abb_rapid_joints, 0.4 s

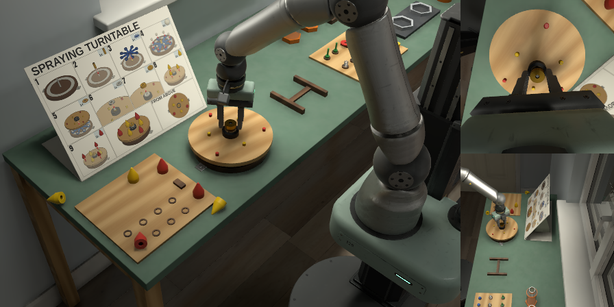R joints 61 18 -22 117 9 46 -125, 114 -424 82, 0 0 -100, 59 -80 0, 37. Torso joints 356. Camera 882 282 978, -53 -49 -69, -68 73 1
MoveAbsJ [61.0,18.0,-22.1,117.4,9.2,46.2,-124.9], vmax, fine, tool0;
g_MoveTo 36.5;
Set_torso [355.9];

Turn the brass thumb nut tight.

MoveAbsJ [66.8,17.4,-15.2,117.3,6.2,46.0,-156.5], vmax, fine, tool0;
